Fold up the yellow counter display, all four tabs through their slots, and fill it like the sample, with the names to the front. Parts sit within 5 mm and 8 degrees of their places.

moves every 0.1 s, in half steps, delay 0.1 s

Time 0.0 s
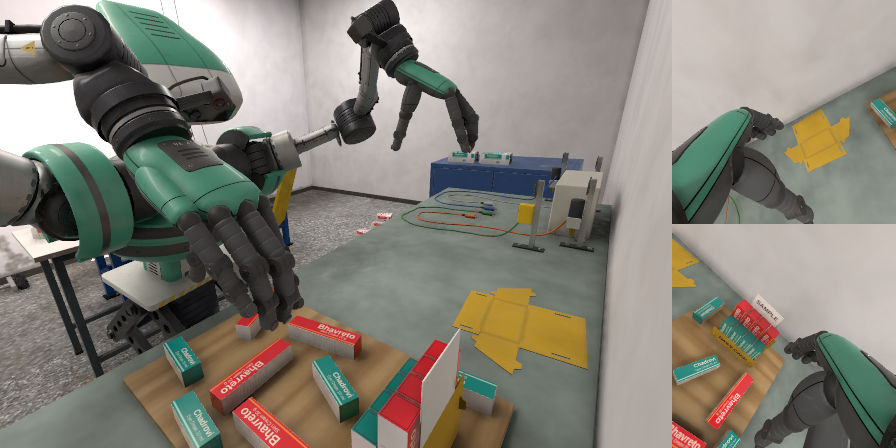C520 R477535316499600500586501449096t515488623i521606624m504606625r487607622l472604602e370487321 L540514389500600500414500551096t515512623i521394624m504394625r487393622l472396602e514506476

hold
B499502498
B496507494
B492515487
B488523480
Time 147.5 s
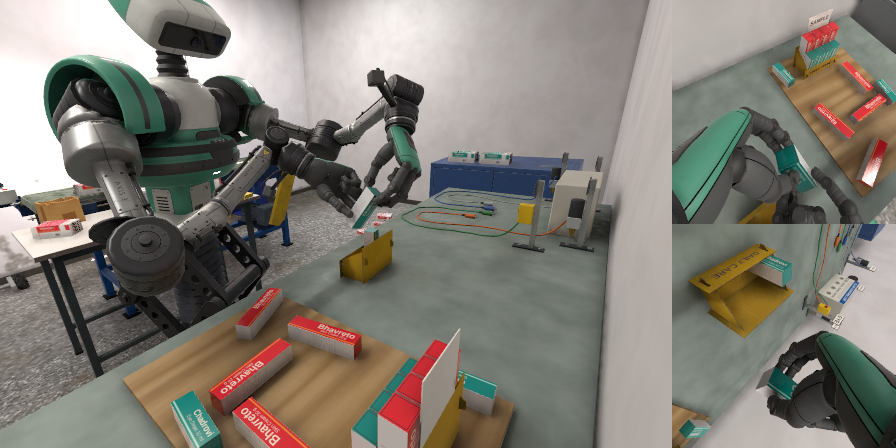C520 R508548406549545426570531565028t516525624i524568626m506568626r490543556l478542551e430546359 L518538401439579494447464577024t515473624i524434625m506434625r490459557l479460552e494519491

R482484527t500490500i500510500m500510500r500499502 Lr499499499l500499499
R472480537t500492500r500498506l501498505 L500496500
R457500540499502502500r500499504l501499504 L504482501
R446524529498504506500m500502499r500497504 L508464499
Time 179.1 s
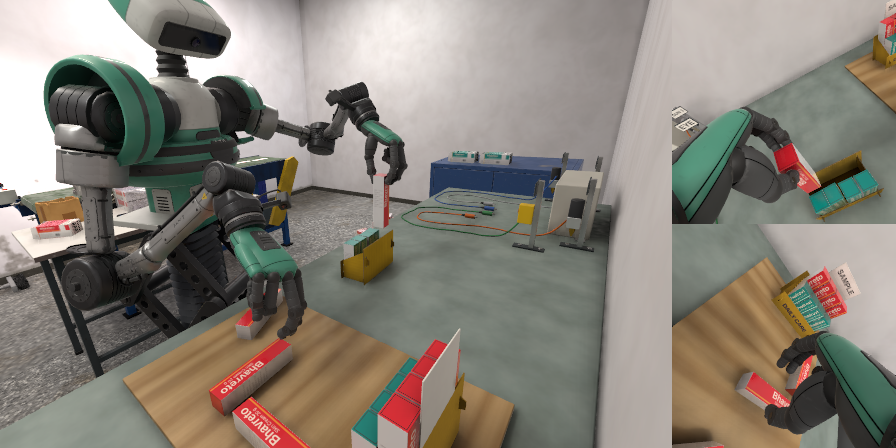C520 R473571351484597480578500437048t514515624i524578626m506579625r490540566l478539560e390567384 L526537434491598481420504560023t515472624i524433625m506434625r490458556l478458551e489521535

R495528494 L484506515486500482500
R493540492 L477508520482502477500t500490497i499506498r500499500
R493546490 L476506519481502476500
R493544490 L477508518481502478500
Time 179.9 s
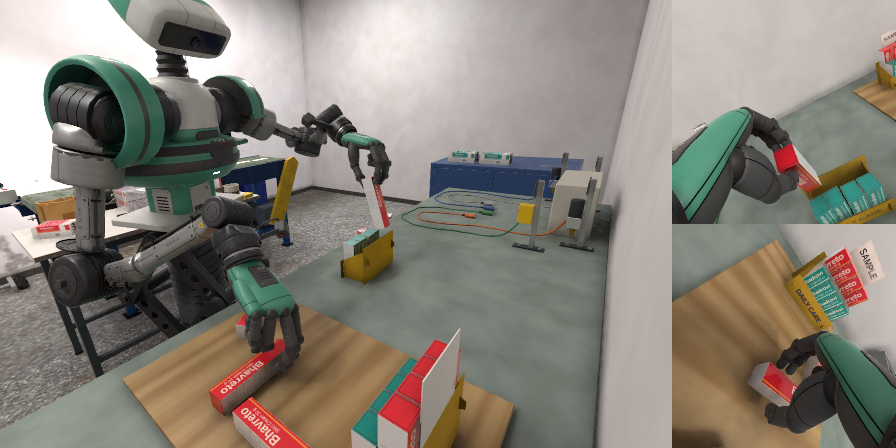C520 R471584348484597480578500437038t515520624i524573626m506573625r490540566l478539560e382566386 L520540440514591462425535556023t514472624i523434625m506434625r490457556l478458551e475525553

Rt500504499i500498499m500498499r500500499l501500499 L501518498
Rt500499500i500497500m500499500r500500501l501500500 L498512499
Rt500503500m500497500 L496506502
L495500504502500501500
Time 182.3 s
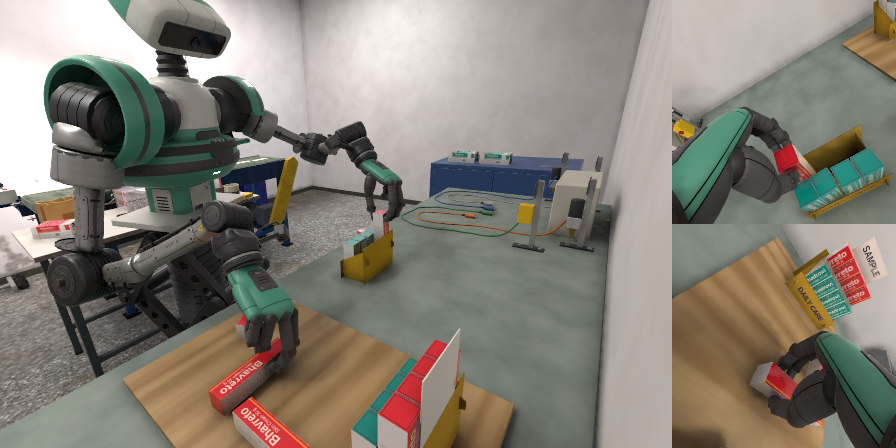C520 R471585348484597480578500437023t515527624i523565625m506565625r490543556l478542551e381566387 L526561435494598483421506561023t515472624i523434625m506434625r490457556l478458551e483530538

L500510503500500500500
L500508503t500495499i500503500m500502499
L500502500t499500500i500501500m500501500
R500490500 L500498500t500501500i500499500m500499500
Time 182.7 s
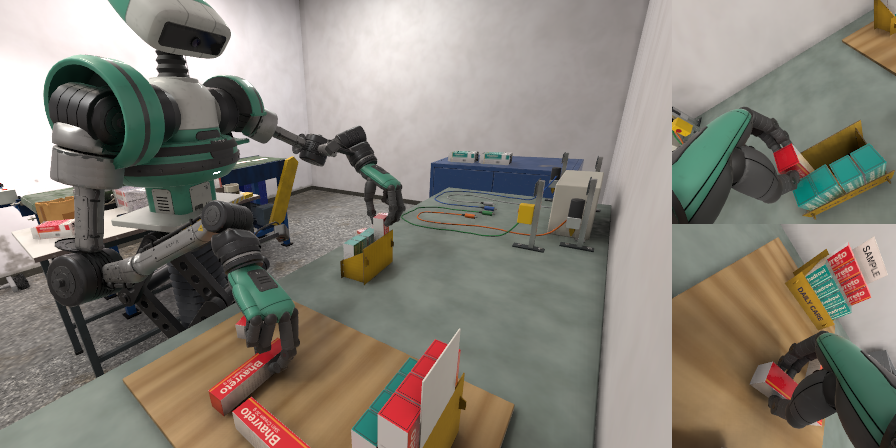C520 R471585348484597480578500437023t515527624i523565625m506565625r490543556l478542551e381566387 L526563435494598483421506561024t515473624i523434625m506434625r490457556l478458551e483531538

R502472501 L500496500t500501500i500498500m500498500
R509450512497498500500 L500494500t500502500i500497500m500497500
R521432528490494503500 L500492500t500502500i500497500m500497500
R538424553475488504500 L500484500t500503500
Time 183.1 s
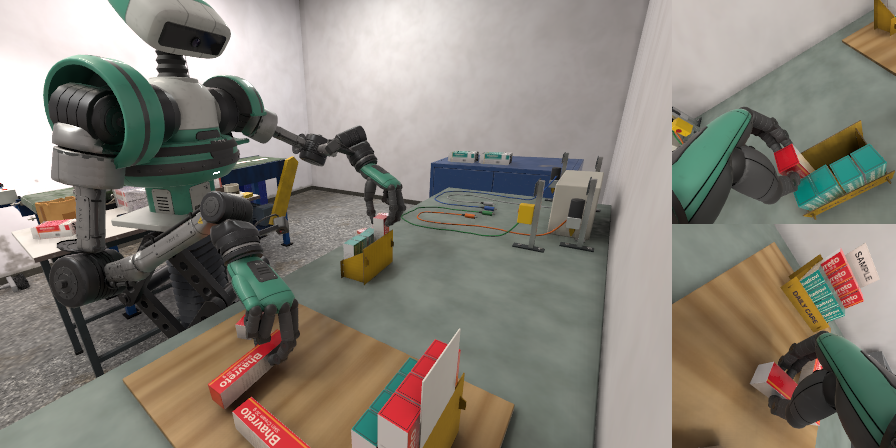C520 R472578349484596478579499438023t515527624i523565625m506566625r490543556l478542551e386567385 L526562435495598483421506561029t514475624i524431625m506431625r490457556l478458551e483530538

R551426578457480508500 L500470500m500498500r500500503l500500503e509484502
R561438601442472511500 L498450493502504501500t501505500i500496500m500495500r500501504l501502505
R568450609435468514500e580496493 L495432484504512501500t501508500i500492500m500492500r500502507l501503505
R572464614433466512500e577500520 L489420462510522503500r500501504l501502504
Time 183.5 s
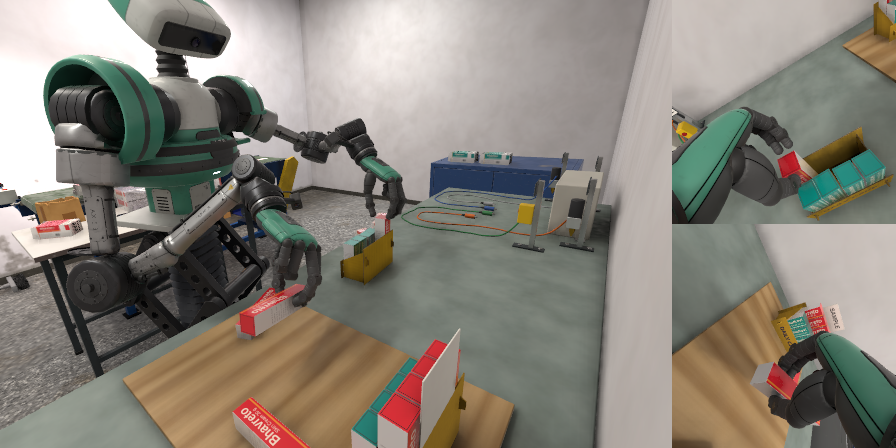C520 R483563365484583446588486454023t515527624i523565625m506566625r490543556l478542551e401566381 L526555434494598484422505562036t515479624i523428625m506427625r490458559l478459555e486526536

R573472615432466511500e574498528 L483412440516530505500t500504500r500500503l500500503
R573478615430466513500 L476412419520538507500r500500502l500500502
R573484612430466513500 L473414410520542507500r500500502l500500502
R569488604436468512500e567482520 L471420403521546506500
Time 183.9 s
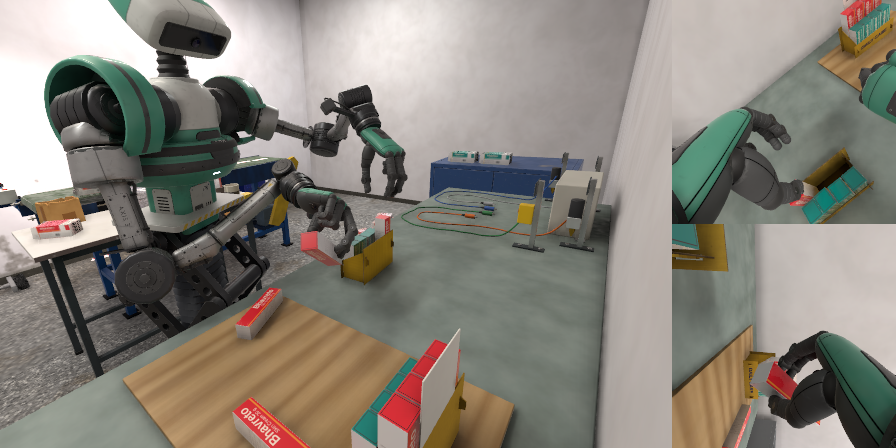C520 R499556387495546411597480484023t515527624i523565625m506566625r490543556l478542551e417565386 L522537421488599497438495578048t515484624i524422625m506422625r490459564l478461558e496517516

R560488590446472509500e562478511 L470426400522548507500r500501501
R547488570460478507500e548482509 L471438403522546507500r500501501
R534490551474484505500 L472454411521544506500
R522492531486490505500 L476474432516536505500
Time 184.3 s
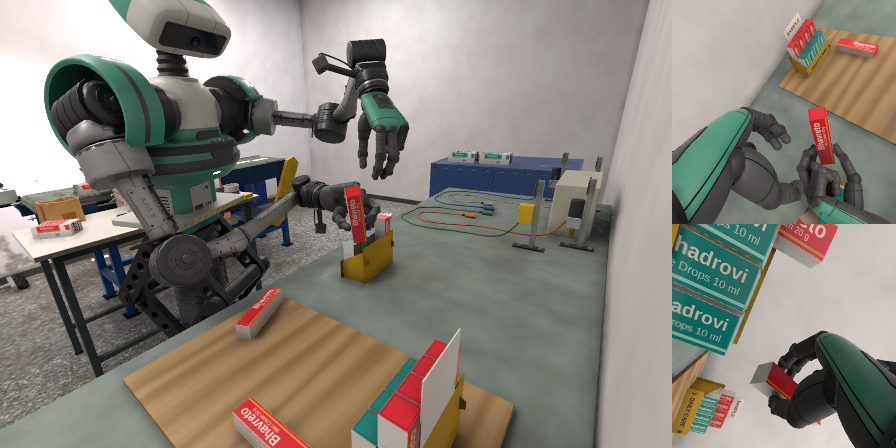C520 R511552404510512401599485508023t515527624i523565625m506566625r490543556l478542551e427561389 L516523402485597517467479592048t515484624i524422625m506422625r490459565l478461559e497502488

L484496458512528504500r500500501
R502500504 L494508481506516502500
R502500501500500500500
R502500501 L502502501500502500500
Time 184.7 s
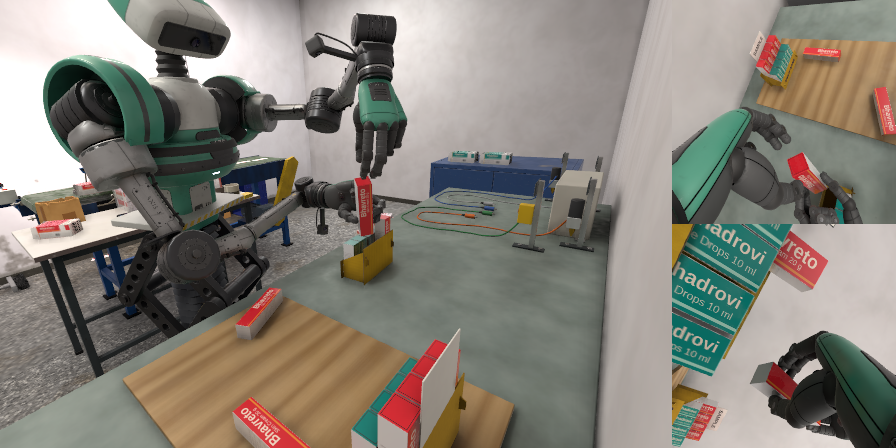C520 R513551407513508401598487512023t515527624i523565625m506566625r490543556l478542551e428561390 L513522395486595528485471594048t515484624i524422625m506422625r490460566l478461559e494499479

L502500501
hold
hold
L500514503503498502500
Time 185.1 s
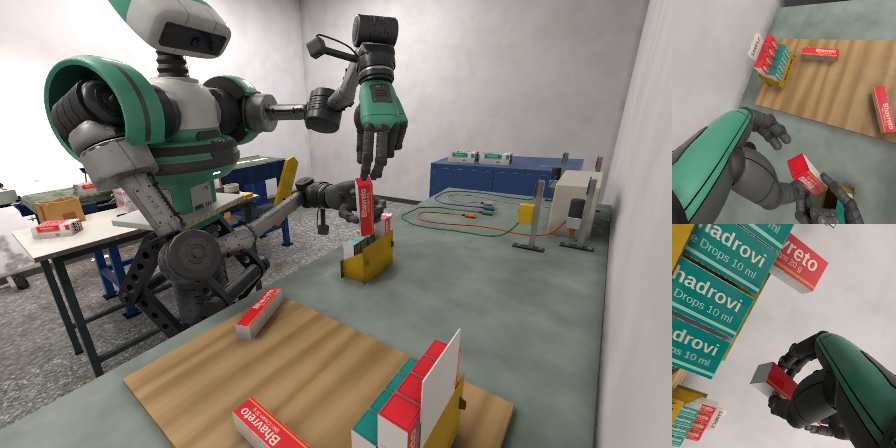C520 R513551407513508401598487512023t515527624i523565625m506566625r490543556l478542551e428561390 L513523395487595528485470594048t515484624i524422625m506422625r490460566l478461559e494498479

L502530507506500505500
L503540510
Rt500511498i500494499 L500538510t500497500i500503500m500502500
L498530509t500492500i500508500m500508500
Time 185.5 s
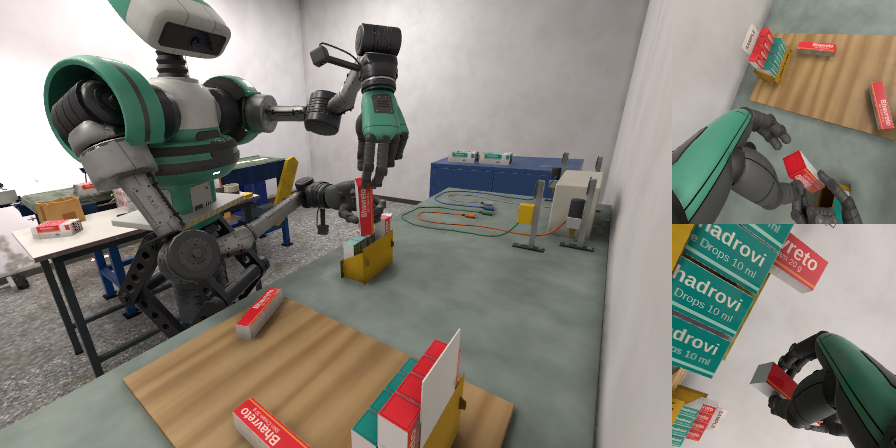C520 R513552407513508401598487512023t515527624i523565625m506566625r490543556l478542551e428561390 L513528396485594530486467594048t515484624i524422625m506422625r490460566l478461559e494502480

L498520506t500488500i500512500m500512500
L498510503t500492500i500508500m500508500
Lt500496499i500501499m500501499r500500499
Rt501509498i499495499 Lt500501500i500501500m500501500r500501500
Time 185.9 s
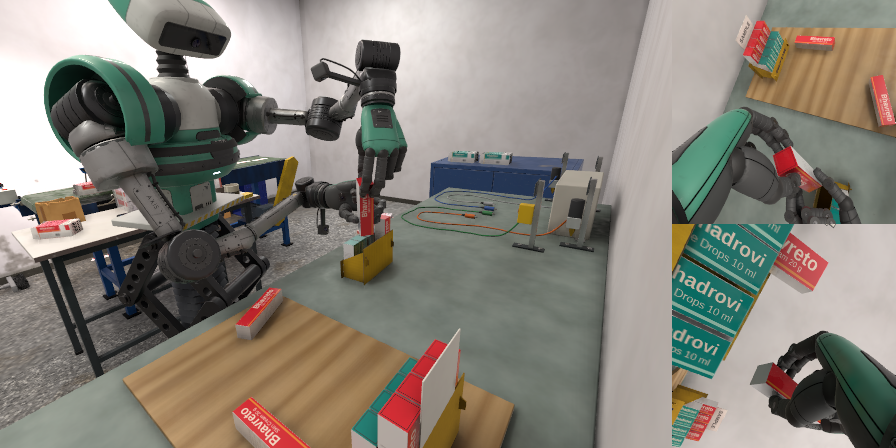C520 R513551407513508401598487512023t514527624i524565626m506566625r490543556l478542551e428561390 L513532397485594530486468594027t515474624i524432625m506432625r490460566l478461559e495504481

Rt501508498m500497499 Lt500499500
Rt501507498i499496499 Lt500495499i500504500m500504500r500500499l501500499
Lt501490498i499505499m500505499r500500497l501500497
Rr500500501 Lt501489498i499505499
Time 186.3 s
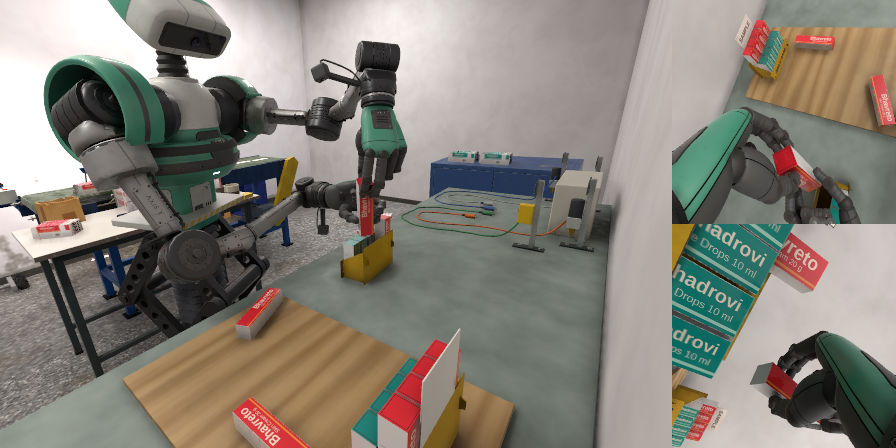C520 R513552407513508401598487512024t514527624i524565626m506566625r490543556l478542551e428561390 L513532397485594530486468594025t515474624i524433625m506433625r490460565l479461559e495504481

Rt501506499i500497499m500498499 Lt501490498i499506499m500505498r500500497
R499500502t500502500i500499500m500499500r500500499 Lm500506498r500500497l501500498
Rt500499500i500501500m500501500r500500499 Lt500490498l501500498
R498500503t500499500i500501500m500501500 Lr500500497l500500498
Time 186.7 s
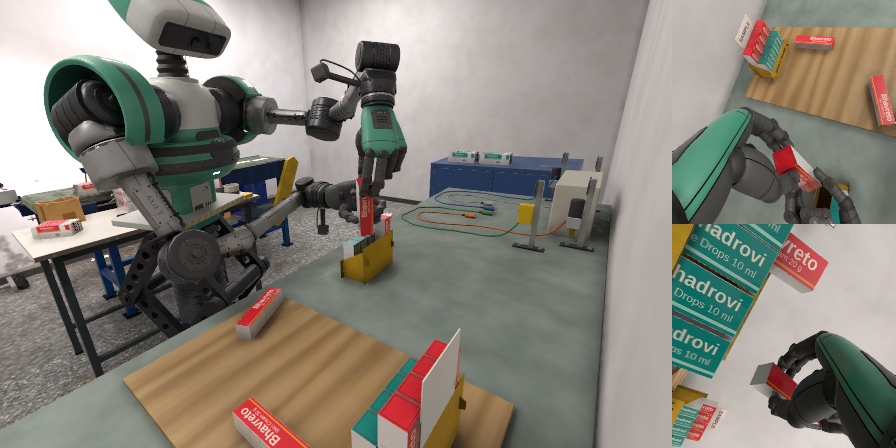C520 R513552407513508401598487512025t514526624i524565626m506566625r490543556l478542551e428561390 L513532397485594530486468594023t515472624i523434625m506434625r490460562l479461556e495504481

R498498506t500498500i500502500m500502500 Lr500500497l500500498
R498498513t500498500i500503500m500503500
R497498520t500495500i500507500m500506500r500499501l500499501 Lt501490497r500499498l500499498
R495496536t501490500i500512500m500510500r500497503
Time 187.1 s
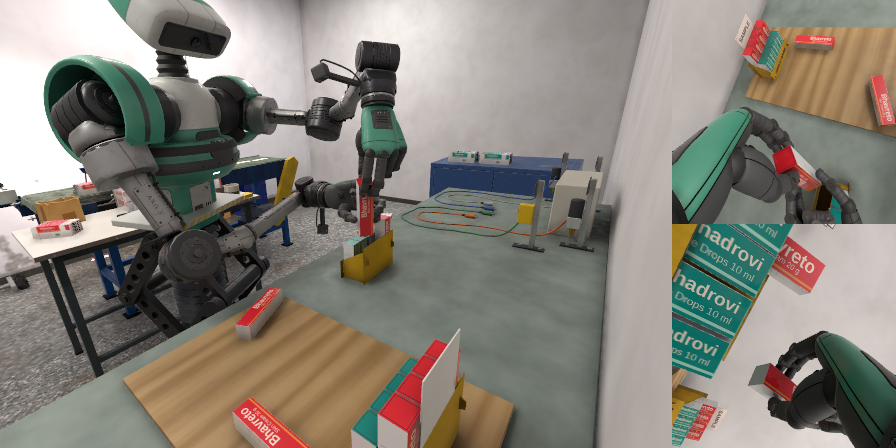C520 R513551409513508401598487512030t514523624i524568626m507569625r490543556l478542551e429561392 L513532397485594530486467594023t515473624i523434625m506434625r490461559l479460553e495504481

R492496551t501493500i500509499r500498506l500499504
R484498568r500499504l501499504e516494542 Lr500499499l500499499
R472504567t500499500l501499506e516492532 L500496500500498500500
R443512520r500501504e482508491 L499484502497496500500
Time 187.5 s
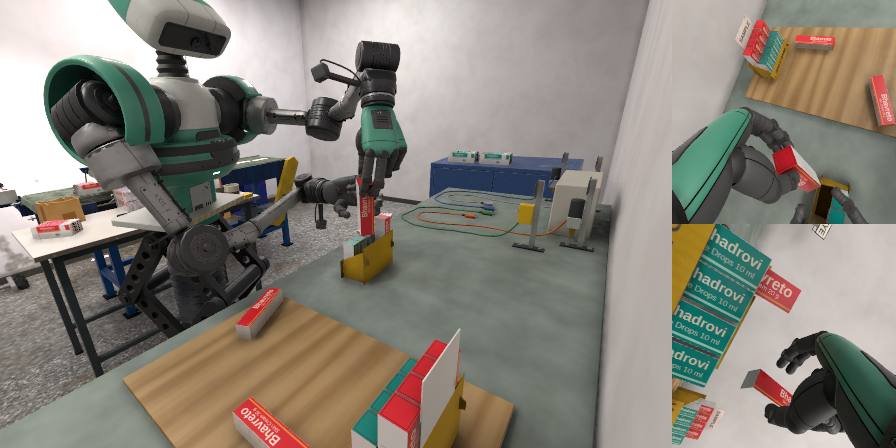C520 R510551420513508401598487512047t515516624i524578625m507578625r490541561l478540555e431560399 L513532397485594530486468594023t515472624i523434625m506434625r490459557l478459552e495504481

R414520458503500500500l501499504e434528448 L498472503496490499500r499499499l500499499
R403522417510502500500l500500502e409532421 L498464513490476497500
R407518405523502500500r500500502l500500501e394526428 L500464527482460494500
R420514407548504499500r500499501e371524458 L503472550473446492500r500498499
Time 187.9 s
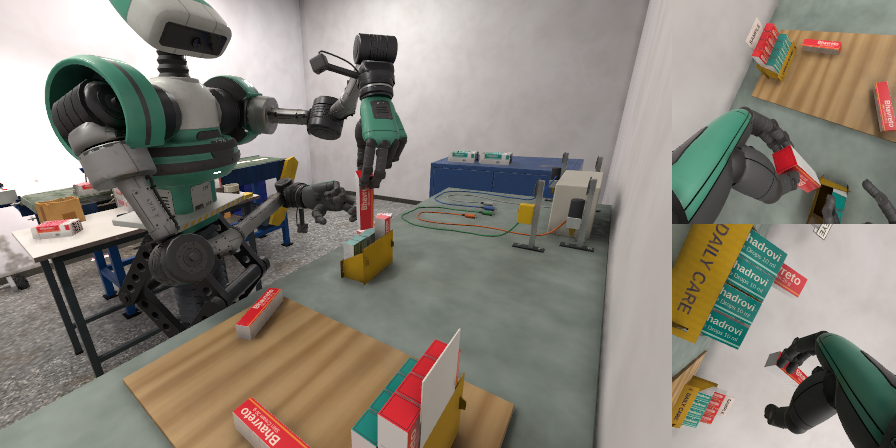C520 R494555412513513402598486511048t515515624i524578625m507578625r490541565l479539559e415565387 L513527399483596523474473593023t515472624i523434625m506434625r490458556l478458551e497505488

R438512413572506497500e374516478 L504484565470438493500
R478510426584508495500r500499501 L502502574469434492500
R522508434586508495500 L500520570469434492500e490544610
R553510422585506497500 L499542554475446494500
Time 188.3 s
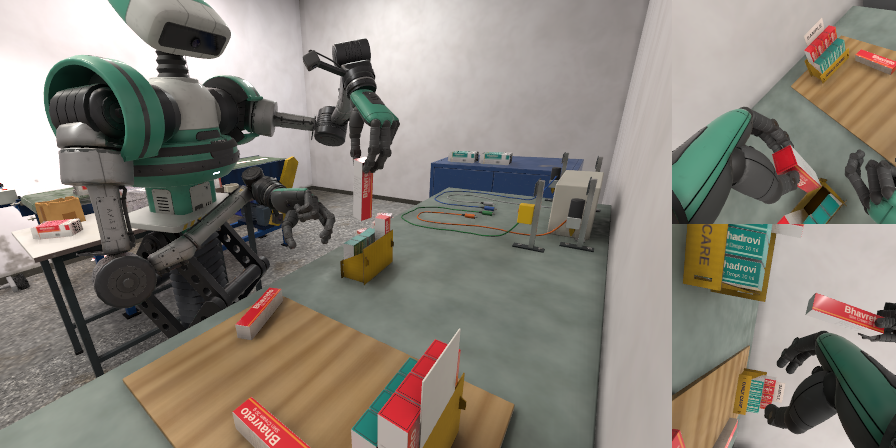C520 R485559396510558419598481499048t515515624i524578625m507578625r490540566l478539559e398567384 L514525411485599494435495576023t515472624i523434625m506434625r490457556l478458551e497514511

R560510400580504497500 L500556537482462497500
R541510378571504496500 L500554520493480500500
R511508366561504496500 L500542507
R474508365554504495500e455490464 L499522502
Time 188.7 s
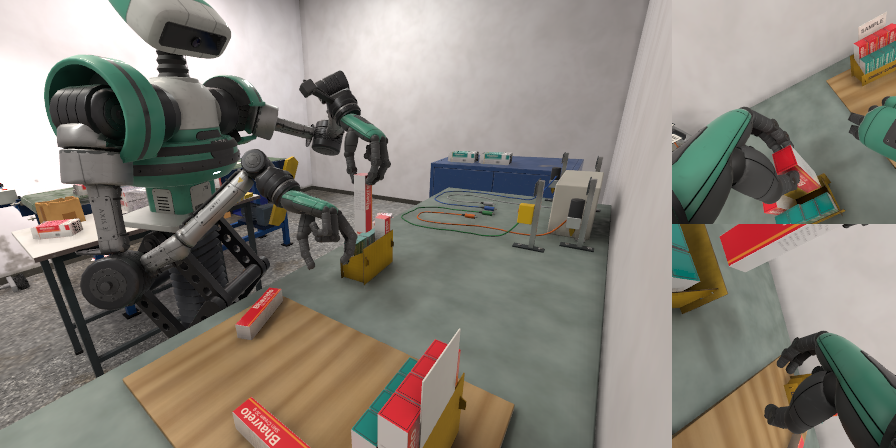C520 R494563377509591461598484485048t515515624i524578625m507578625r490540566l478539559e396566382 L514535418491598481419504558023t515472624i523434625m506434625r490457556l478458551e494521521

R445508376551504496500e441488468
R417512397552504497500e429490492
R399514421555504496500e428494519
R386518465555504496500e426498545
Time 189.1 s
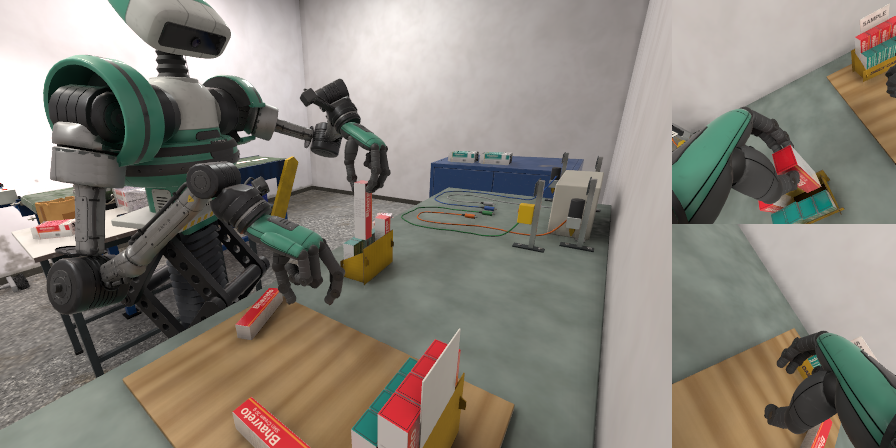C520 R482566354511599497597489477048t515515624i524578625m507578625r490540566l478539559e383564380 L514537417490598481419503558023t515472624i523434625m506434625r490457556l478458551e494521521

R385518503552504497500e416492552
R400520533548502499500e406480542
R424520545543502500500e408468529
R450520540538502499500e430470517
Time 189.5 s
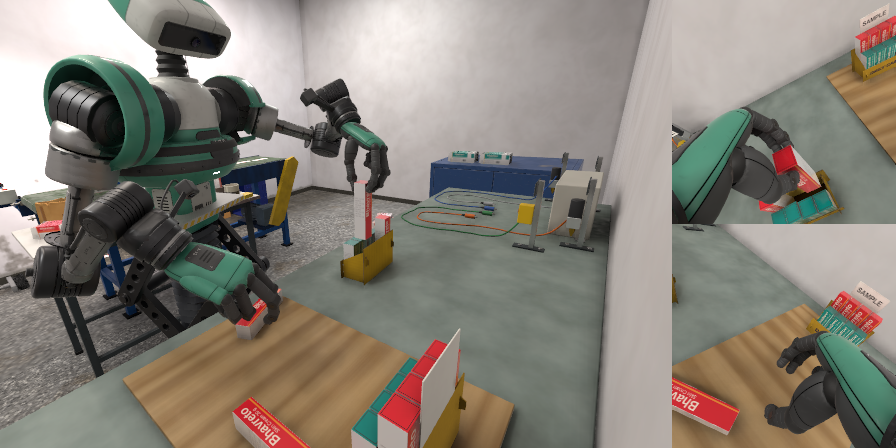C520 R460569357514594531596495472048t515515624i524578625m507578625r490540566l478539559e365561389 L514537418490598481419503558023t515472624i523434625m506434625r490457556l478458551e494521521

R470520527533502500500e462484514
R488514513520502500500e488496509
hold
hold
